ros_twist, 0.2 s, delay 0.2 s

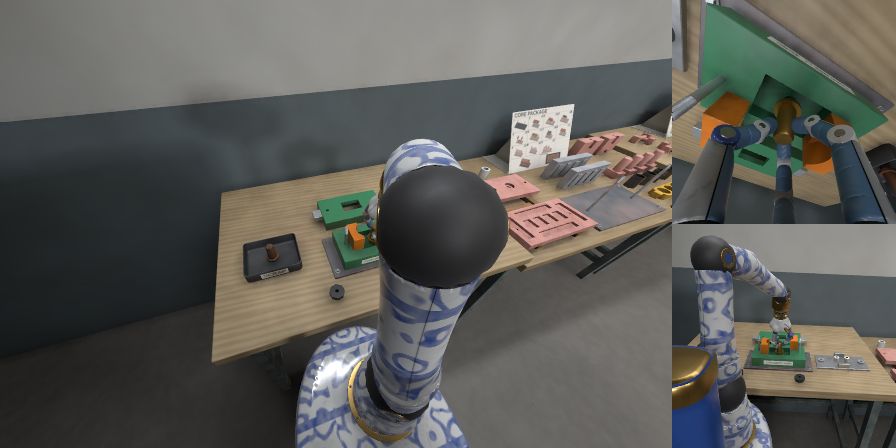R 432 -135 98, 24 0 -97, 0 100 1, 19, tips 0 -17 146, 15 9 146, -15 9 147. Base. Head -18 46. Camera 17 126 604, 66 -21 -72, -31 -95 0

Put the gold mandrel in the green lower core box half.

twist: {linear: {x: -0.001, y: 0.001, z: -0.028}, angular: {x: 0.00, y: 0.00, z: 0.00}}
gripper: {position: 0.004}
thumb: {thumb_x: 0.000, thumb_y: 0.000, thumb_z: 0.000}
index: {index_x: 0.000, index_y: 0.000, index_z: 0.000}
middle: {middle_x: 0.000, middle_y: 0.000, middle_z: 0.000}
cmd_vel: {linear: {x: 0.000, y: 0.000}, angular: {z: 0.00}}
head: {pan: 0.00, tilt: 0.00}
